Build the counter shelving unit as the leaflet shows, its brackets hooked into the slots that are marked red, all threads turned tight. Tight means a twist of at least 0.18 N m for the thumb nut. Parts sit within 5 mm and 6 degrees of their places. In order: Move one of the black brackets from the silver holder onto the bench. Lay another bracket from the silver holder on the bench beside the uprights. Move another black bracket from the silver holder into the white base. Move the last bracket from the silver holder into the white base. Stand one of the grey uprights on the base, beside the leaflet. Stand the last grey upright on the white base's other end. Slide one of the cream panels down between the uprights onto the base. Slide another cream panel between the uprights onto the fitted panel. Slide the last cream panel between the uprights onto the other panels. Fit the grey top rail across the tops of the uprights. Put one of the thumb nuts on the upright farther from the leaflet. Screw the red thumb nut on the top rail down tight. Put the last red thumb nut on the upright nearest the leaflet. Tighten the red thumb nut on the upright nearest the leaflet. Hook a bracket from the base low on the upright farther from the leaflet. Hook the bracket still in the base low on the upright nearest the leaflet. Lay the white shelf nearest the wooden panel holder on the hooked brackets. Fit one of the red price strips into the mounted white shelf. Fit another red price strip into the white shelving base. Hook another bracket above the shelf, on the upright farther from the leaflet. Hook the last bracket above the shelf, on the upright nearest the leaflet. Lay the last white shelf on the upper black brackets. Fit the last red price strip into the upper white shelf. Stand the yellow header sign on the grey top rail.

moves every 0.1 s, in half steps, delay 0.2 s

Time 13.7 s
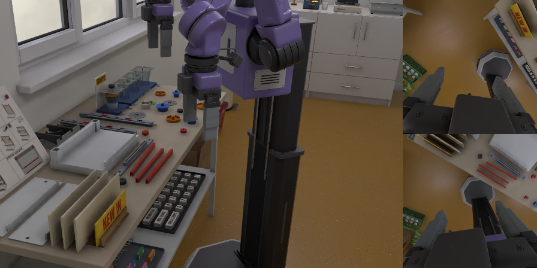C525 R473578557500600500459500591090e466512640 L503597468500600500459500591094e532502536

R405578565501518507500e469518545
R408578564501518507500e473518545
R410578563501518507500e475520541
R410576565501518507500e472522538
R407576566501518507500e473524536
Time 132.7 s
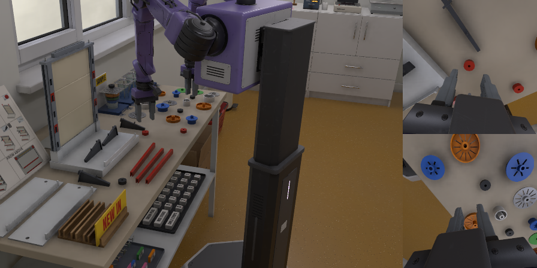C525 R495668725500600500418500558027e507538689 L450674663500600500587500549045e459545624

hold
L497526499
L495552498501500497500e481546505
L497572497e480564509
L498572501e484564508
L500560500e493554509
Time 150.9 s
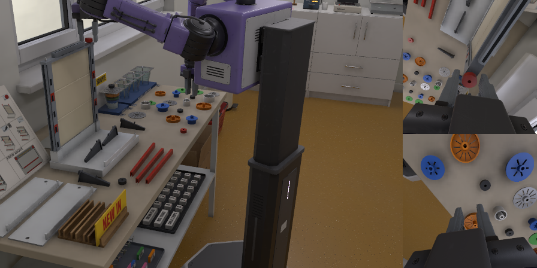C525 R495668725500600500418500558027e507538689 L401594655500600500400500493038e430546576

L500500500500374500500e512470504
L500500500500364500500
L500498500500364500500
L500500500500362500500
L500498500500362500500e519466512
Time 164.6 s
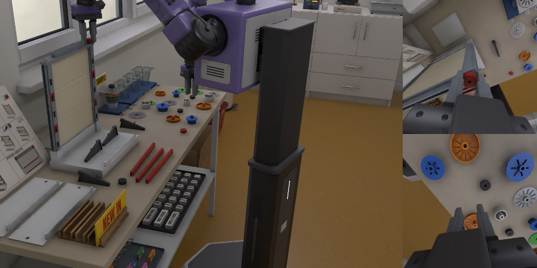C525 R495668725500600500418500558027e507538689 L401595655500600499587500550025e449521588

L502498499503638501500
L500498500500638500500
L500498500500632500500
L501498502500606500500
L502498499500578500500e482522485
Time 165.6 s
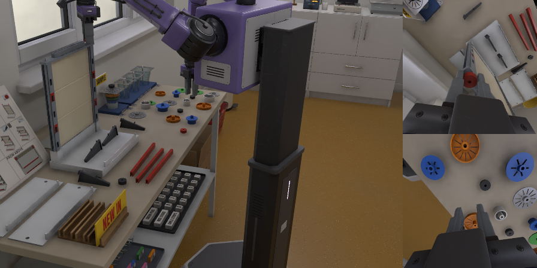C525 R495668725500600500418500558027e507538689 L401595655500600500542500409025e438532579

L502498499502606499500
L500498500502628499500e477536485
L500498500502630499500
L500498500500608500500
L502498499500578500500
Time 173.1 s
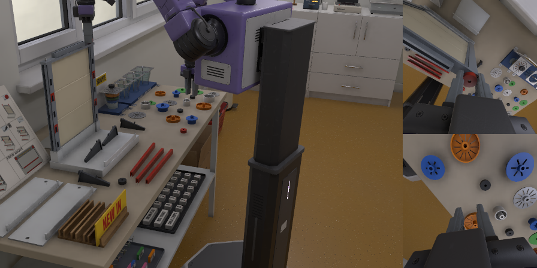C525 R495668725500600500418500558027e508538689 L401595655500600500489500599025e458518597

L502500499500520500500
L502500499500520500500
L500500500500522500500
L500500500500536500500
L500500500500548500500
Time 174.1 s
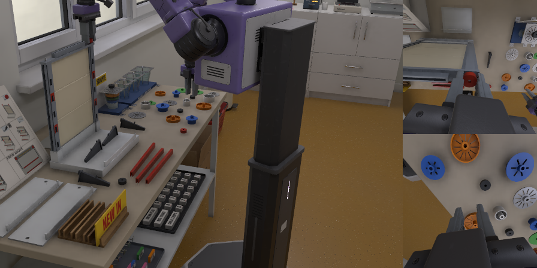C525 R495668725500600500418500558027e508538689 L401595655500600499546500589025e454519593

L502500499500562500500
L502500499502562499500
L500500500502560499500e478512480
L500500500500548500500
L500500500500536500500
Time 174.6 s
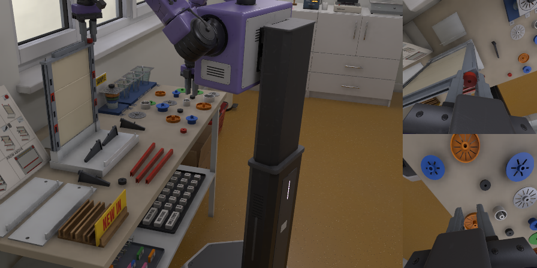C525 R495668725500600500418500558027e508538689 L401595655500600500582500558025e451520590

L500500500502526499500
L500500500502522499500
L502500499500520500500
L502500499500522500500
L502500499502534499500
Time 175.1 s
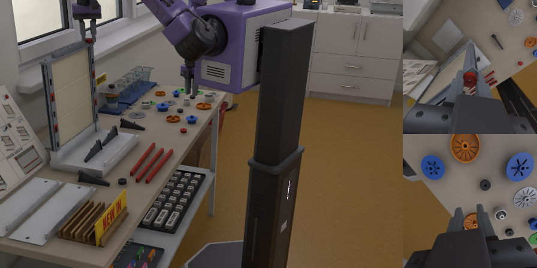C525 R495668725500600500418500558027e507538689 L401595654500600500594501535025e448522587

L500500500501548497500
L500500500499558498500
L500500500500560500500
L500500500502548499500
L502498499502536499500
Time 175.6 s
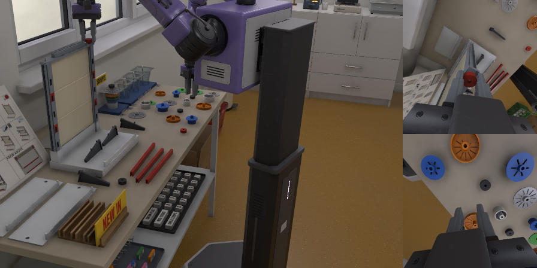C525 R495668725500600500418500558027e507538689 L401595655500600499600500504025e446523586

L502498499500526500500
L502498499500522500500
L500498500499520498500
L500498500499522498500
L502498499500536500500e486514490
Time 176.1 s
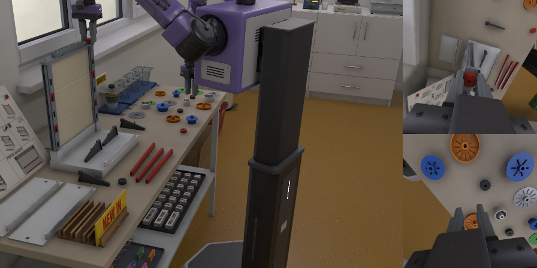C525 R495668725500600500418500558027e507538689 L401595655499600500598501479025e444524584

L502498499500546500500
L501498497502544499500
L499498498502534499500
L502498499500526500500
L502498499500522500500
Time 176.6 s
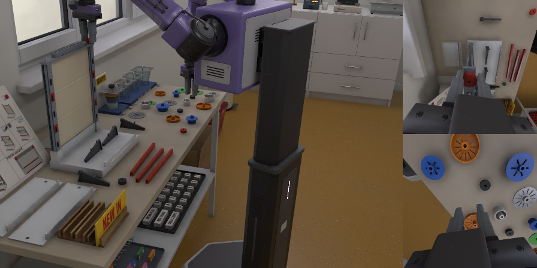C525 R495668725500600500418500558027e508538689 L401595655500600500588500453025e442527582

L502500499500500500500
hold
hold
hold
hold
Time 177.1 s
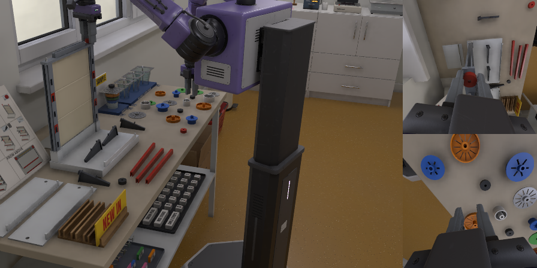C525 R495668725500600500418500558027e508538689 L401595655499600500585500447025e441527582

L499500498500502500500
L499500498500520500500
L499500498500538500500
L499500498500542500500
L499500498500534500500
L500500500500520500500
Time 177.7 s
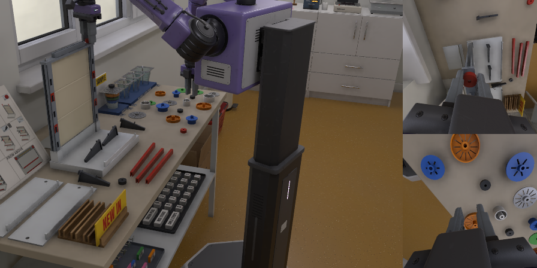C525 R495668725500600500418500558027e508538689 L401595655499600500580500440025e441528581

hold
hold
hold
hold
hold
hold
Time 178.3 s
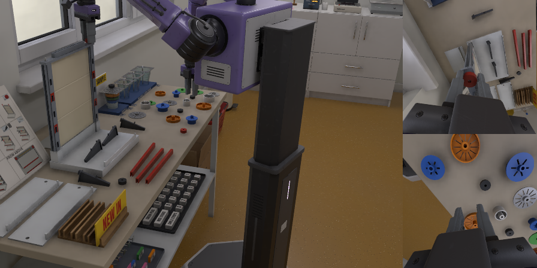C525 R495668725500600500418500558027e508538689 L401595655500600500570500429025e440529581

hold
L500502500500524500500
L500502500500542500500
L499502498500542500500
L500502500500528500500
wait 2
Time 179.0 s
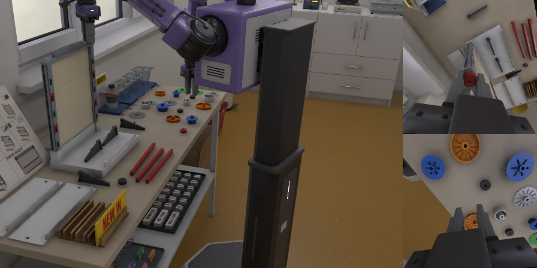C525 R495668725500600500418500558027e508538689 L401595655500600500556500417025e439530580

hold
L500500500500504500521
hold
L500498500
L500492500
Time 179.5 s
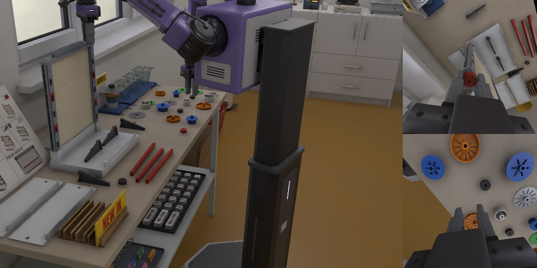C525 R495668725500600500418500558027e508538689 L401595655500600500553500415041e439530580

L500466500
L508446504
L542452523500496500500e516480509
L580482543500492500500
L602530546500488500500
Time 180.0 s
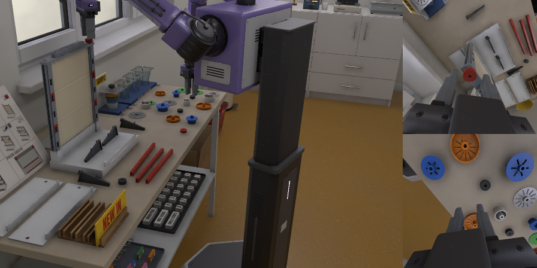C525 R495668725500600500418500558027e508538689 L402589655499600500552500415046e440529580

L604568534500486500500
L601596520500486500500
L596606512500486500500
L595610508499486498500e502506523
L595610510499486498500e503510531
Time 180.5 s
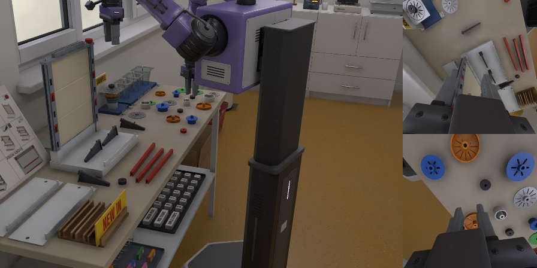C525 R495668725500600500418500558027e508538689 L423599663499600500560501420046e443525583

L596612512501486497500e504512541
L596612512502486499500e510512552
L595612510502486499500e516516560
L597612509500486500500e521520569
L595610510500486500500
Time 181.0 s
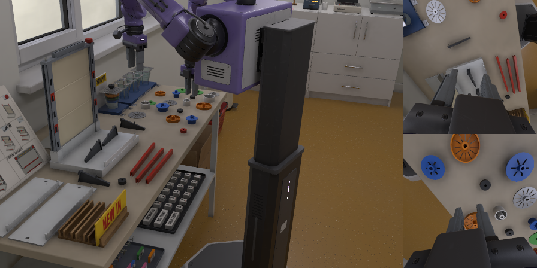C525 R495668725500600500418500558027e507538689 L443624665499600500568500427046e445527591

L595610510500486500500
L595610510502486499500
L598610511502484499500
L598610513502472499500e559546591
L598608513500456500500e557560586
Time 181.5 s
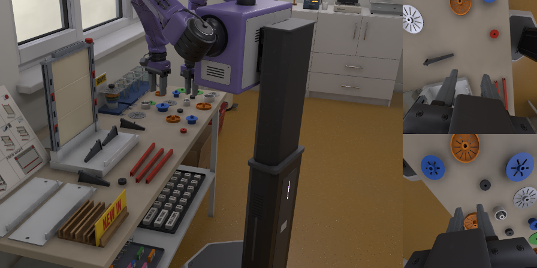C525 R495668725500600500418500558027e508538689 L464649667499600500576500435046e452532608

L599606515500440500500e547576576
L595600516499434498500e538582563
L566568512502450499500e523560540
L534534507502472499500e511530517
Le501508504
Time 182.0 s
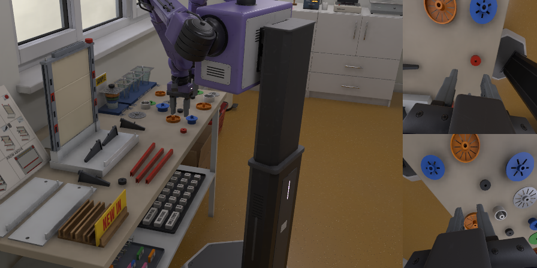C525 R495668725500600500418500558027e508538689 L486672670500600499594500467046e463546627

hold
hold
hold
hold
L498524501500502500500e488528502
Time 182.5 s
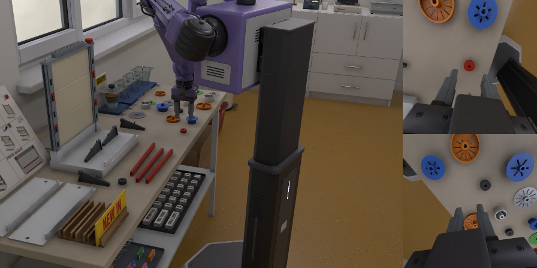C525 R495668725500600500418500558027e508538689 L488674671500600500597500474046e464550629

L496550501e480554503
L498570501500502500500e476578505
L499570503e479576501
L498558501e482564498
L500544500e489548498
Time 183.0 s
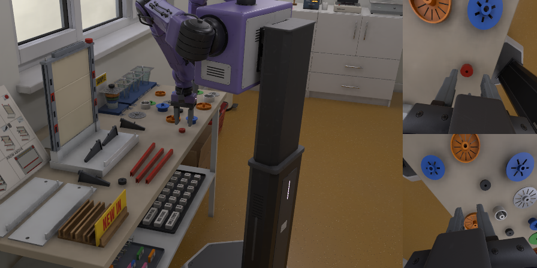C525 R495668725500600500418500558027e508538689 L488683671500600500596500473046e462558630

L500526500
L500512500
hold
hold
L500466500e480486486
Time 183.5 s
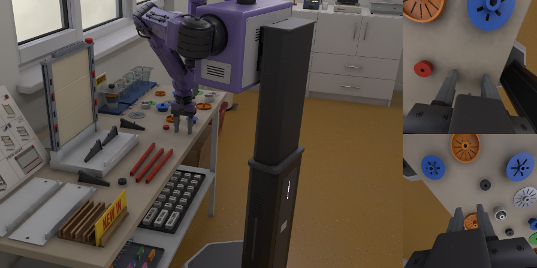C525 R495668725500600500418500558027e507538689 L488690671500600500596500473046e459568629

L494436502e459476470
L463426516e440480454
L427438529e442492453
L402452540500498500500e450500457
L398460542
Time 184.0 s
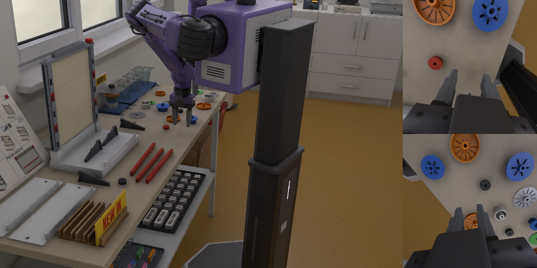C525 R495668725500600500418500558027e508538689 L485681673500600500596500473046e454565625

L428474531
hold
L491496505500500500500
hold
hold
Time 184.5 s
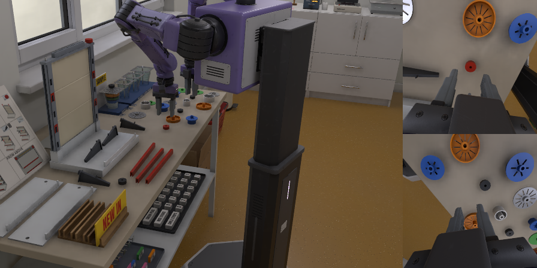C525 R495668725500600500418500558027e507538689 L469674679500600500596500474046e446565619

L504526499
L506552498
L506572498
L501570497
L502558499e508548505
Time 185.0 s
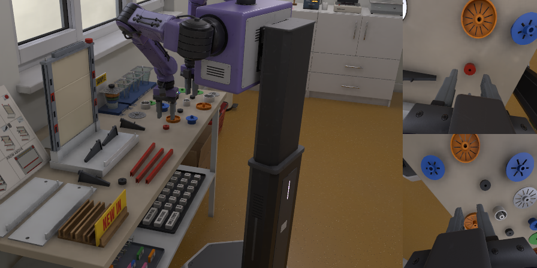C525 R495668725500600500418500558027e507538689 L469680679500600500596500474046e447568620

L499544498
L500526500
hold
hold
hold
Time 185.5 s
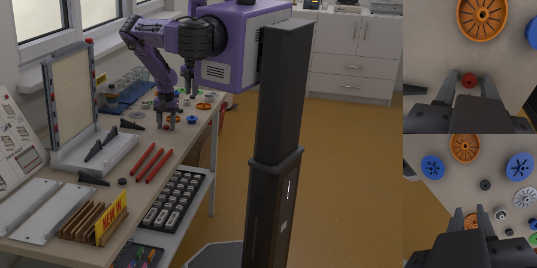C525 R495668725500600500418500558027e508538689 L469690679500600500596500474046e449577622

L500502500500500500460
L500502500500500500460
L500502500500500500460
L500502500499500498490
L500484500499500498490
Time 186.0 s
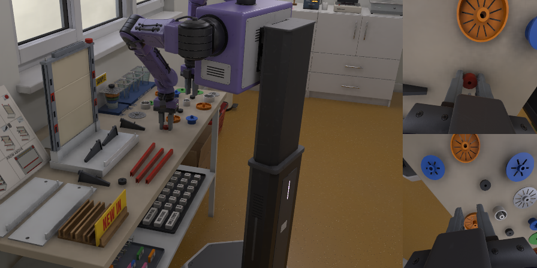C525 R495668725500600500418500558027e507538689 L469690679500600500596500474027e450577622

L500450500500500500490
L495414491500486500500
L488390473500458500500e474400471
L479380454500432500500
L473378444499416498500
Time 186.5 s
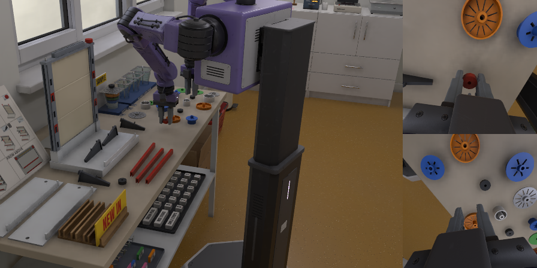C525 R495668725500600500418500558027e507538689 L469681678500600500598500478027e448571621

L468378442497412499500
L462382437497412499500e493386430
L452386434497412499500e496394419
L441390428497412499500e497400405
L429392422497412499500e503408397
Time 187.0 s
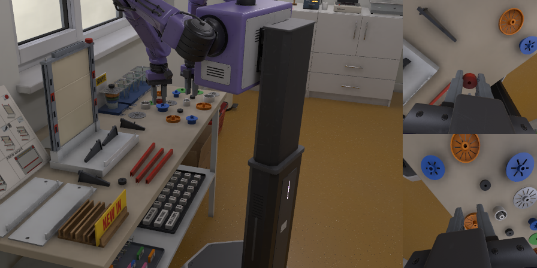C525 R495668725500600500418500558027e508538689 L462655666500600501592500538027e445544609

L421396418497412499500e507418391
L418400415497412499500e512428387
L415402414500412500500e521436388
L415402414500412500500e528444392
L413402415497414499500e535452398
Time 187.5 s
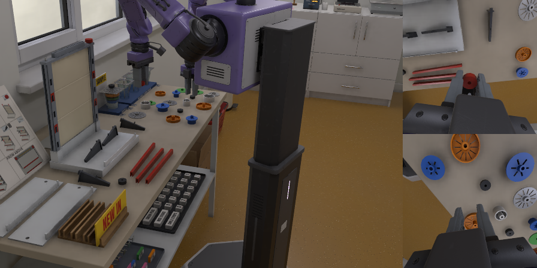C525 R495668725500600500418500558027e508538689 L446632649500600500549500587027e445525587

L413402415497414499500e541458408
L413402415497412499500e544464418
L413402415498412501500e548468429
L411402415498412501500e549472442
L413402415498412501500e547474455
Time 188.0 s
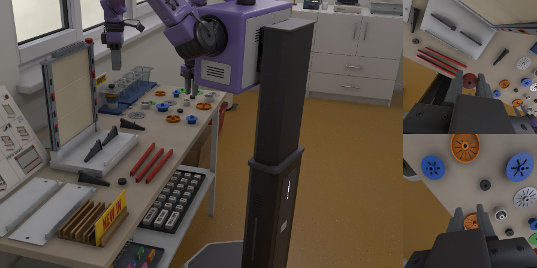C525 R495668725500600500418500558027e508538689 L427611631500600501486499599027e452514564

L411400415499412498500
L411406414499412498500
L408418412498412501500
L405440409498416501500e513494501
L399466405498422501500e491506503
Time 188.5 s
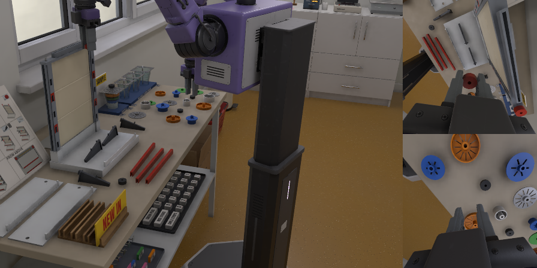C525 R495668725500600500418500558027e507538689 L409590613501600501428500570027e462509554

L393494401500428500500e471516502
L390516398498432501500e458524507
L409522414498444501500
L445516448
L477506479499486503500
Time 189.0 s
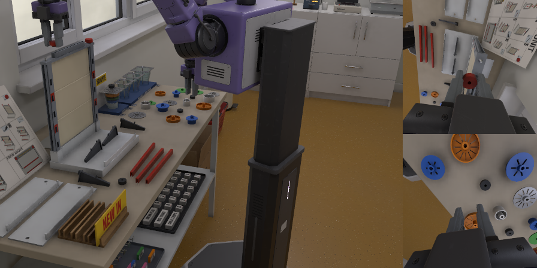C525 R495668725500600500418500558027e508538689 L386585592501600501402500520027e460510555

hold
hold
hold
L503508508
L506516515499502498500
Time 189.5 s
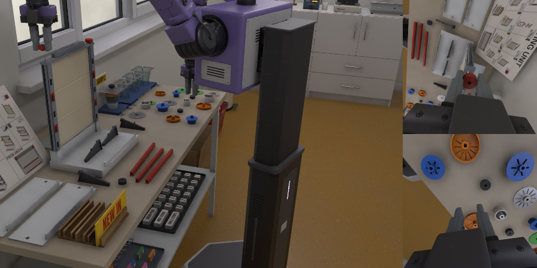C525 R496668725500600500418500558027e508538689 L382586588499600500401499510027e457512556

L506524517
L504526511
L501526504
L500524500
L501516497
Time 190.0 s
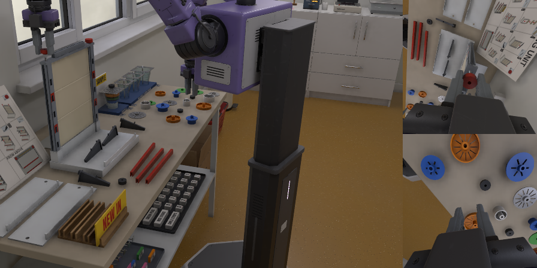C525 R495668725500600500418500558027e508538689 L383591590500600499401500511027e456512557

hold
hold
hold
L501506502
L500512500500508500500
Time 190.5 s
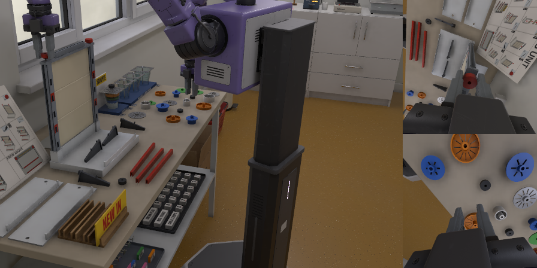C525 R495668725500600500418500558027e508538689 L383593590500600500401500511027e455513557

L500512500500546500500e488514473
L500506500502590499500e482524451
L500502500502622499500
L500502500502636499500e477540438
L500502500502638499500
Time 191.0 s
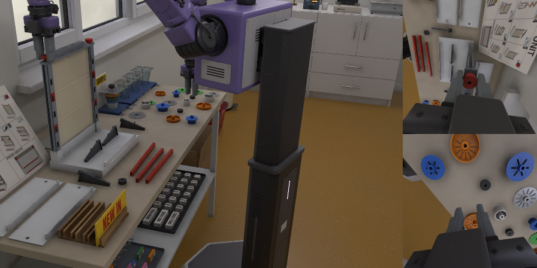C525 R495668725500600500418500558027e507538689 L383595590500600500409500542027e454515554

L500502500500640500500e477550443
L500502500500640500500
L500502500502640499500
L500502500502638499500e478552459
L500502500502638499500
